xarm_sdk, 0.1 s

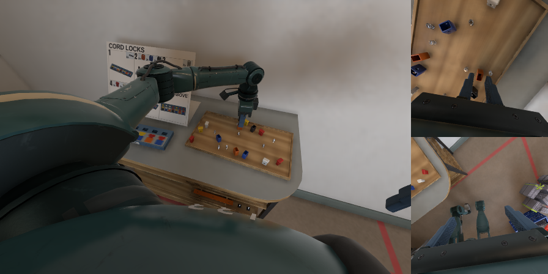R 343 -176 1032, 0 0 -100, 0 -100 0, 110. L 570 254 823, 0 0 -100, 86 51 0, 25. Base. Head 40 48. Camera 90 50 1281, 52 43 -74, 64 -77 0
right.set_servo_cartesian([343.3, -176.4, 1031.8, -180.0, 0.0, 0.0])
right.set_gripper_position(850)
left.set_servo_cartesian([570.1, 253.5, 822.8, 179.9, 0.1, 120.6])
left.set_gripper_position(196)
base.move(0.0, 0.0, 0.0)
head.move(39.6, 48.0)

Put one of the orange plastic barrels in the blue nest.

left.set_servo_cartesian([570.0, 254.0, 811.8, 179.9, 0.1, 120.6])
